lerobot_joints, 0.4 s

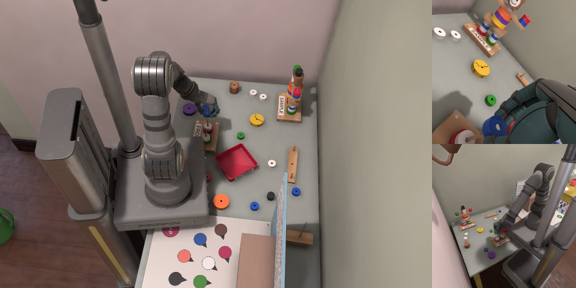R joints -85 7 -1 134 -47 55 129, 196 277 877, 0 -1 -100, 98 -21 0, 22, tips 13 21 104, 17 56 106, 3 55 105. Torso joints 508. Base. Camera 163 -596 1961, 4 56 -83, 100 -8 -1
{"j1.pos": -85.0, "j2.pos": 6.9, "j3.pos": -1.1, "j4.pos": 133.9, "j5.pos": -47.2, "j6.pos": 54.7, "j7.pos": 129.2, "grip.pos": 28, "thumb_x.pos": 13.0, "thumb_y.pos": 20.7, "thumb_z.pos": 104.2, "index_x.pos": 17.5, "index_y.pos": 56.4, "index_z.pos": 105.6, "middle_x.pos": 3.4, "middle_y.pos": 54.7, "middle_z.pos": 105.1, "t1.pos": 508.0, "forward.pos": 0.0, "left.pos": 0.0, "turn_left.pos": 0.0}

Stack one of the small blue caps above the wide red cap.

{"j1.pos": -86.0, "j2.pos": 11.3, "j3.pos": -1.3, "j4.pos": 136.1, "j5.pos": -53.6, "j6.pos": 50.2, "j7.pos": 139.4, "grip.pos": 9, "thumb_x.pos": 12.0, "thumb_y.pos": 26.8, "thumb_z.pos": 103.2, "index_x.pos": 17.3, "index_y.pos": 51.7, "index_z.pos": 104.5, "middle_x.pos": 3.5, "middle_y.pos": 52.3, "middle_z.pos": 104.2, "t1.pos": 508.0, "forward.pos": -0.1, "left.pos": 0.0, "turn_left.pos": 0.0}
